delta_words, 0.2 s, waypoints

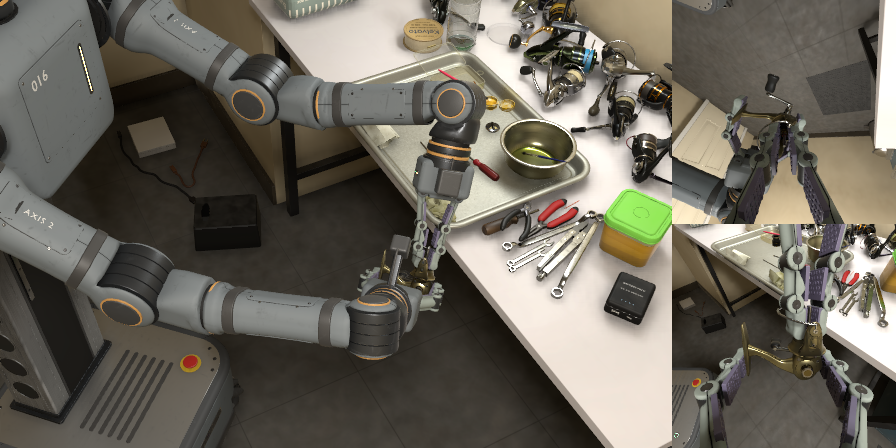R 97 951 774, 26 58 77, 95 1 -32, 80. L 127 909 795, -19 81 -55, 98 21 -2, 9. Camera 1037, -1 73 69, 100 1 0

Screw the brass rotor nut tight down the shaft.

R up 1 tipaway 0 close 6 L right 0 tipaway 0 close 3
